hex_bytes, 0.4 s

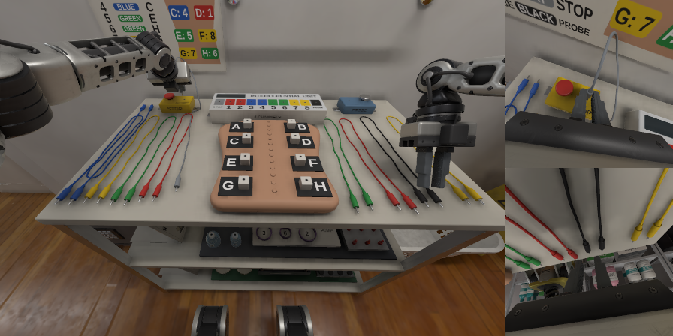R 374 297 247, -1 77 -64, 100 0 -1, 20. L -251 260 641, -10 68 73, 99 1 13, 11. Base. Head 0 46. Camera 345, 0 72 70, 100 0 0

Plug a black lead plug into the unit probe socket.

8DC80790980980080BD0778A80B867800800800FFF800800800800800
